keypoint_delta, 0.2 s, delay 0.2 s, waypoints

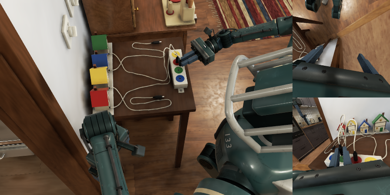R 109 933 760, -88 12 -46, -46 0 89, 12. L -124 764 279, 0 100 0, -52 0 -85, 110. Base. Camera 1769, -4 84 53, 100 4 0

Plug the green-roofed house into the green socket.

R495510498495492508505492488 L500500500 B500500500
